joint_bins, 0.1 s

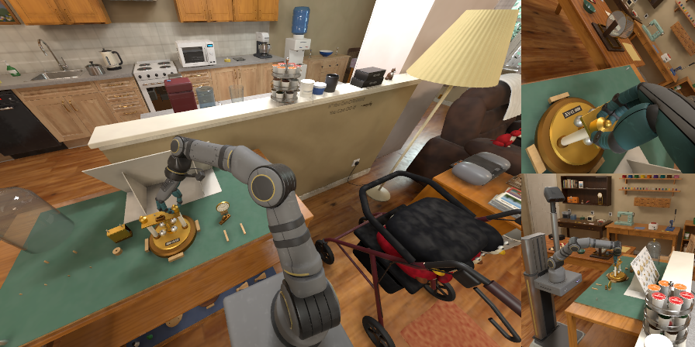R joints 6 43 46 69 8 75 -86, 458 271 169, 0 0 -100, -42 91 0, 15, tips 13 25 104, 21 53 105, 5 53 105. Torso joints 532. Base. Camera 18 128 660, 68 -27 -68, -37 -93 0

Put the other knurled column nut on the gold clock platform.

129 108 122 151 135 99 158 2 128 128 128 128 128 128 128 128 128 128 128 128 128
